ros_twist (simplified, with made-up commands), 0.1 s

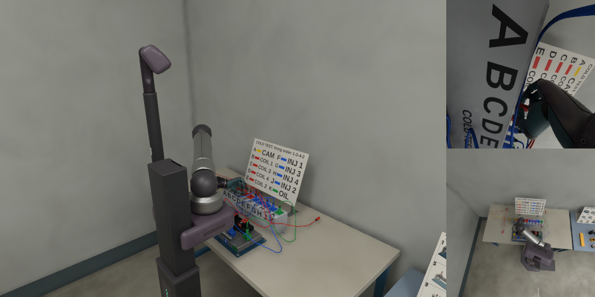R 505 234 113, 34 -85 -40, 94 33 9, 1, tips 16 35 105, 19 57 108, 7 45 63, -10 43 56, -22 42 51. Base. Camera -483 -868 903, 57 76 -32, 79 -61 -4

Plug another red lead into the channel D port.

twist: {linear: {x: 0.010, y: 0.011, z: 0.019}, angular: {x: -0.10, y: 0.17, z: 0.00}}
gripper: {position: 0.000}
thumb: {thumb_x: -0.020, thumb_y: -0.080, thumb_z: 0.040}
index: {index_x: -0.020, index_y: 0.090, index_z: 0.060}
middle: {middle_x: 0.000, middle_y: 0.000, middle_z: 0.000}
ring: {ring_x: 0.000, ring_y: 0.000, ring_z: 0.000}
little: {little_x: 0.000, little_y: 0.000, little_z: 0.000}
cmd_vel: {linear: {x: 0.000, y: 0.000}, angular: {z: 0.00}}
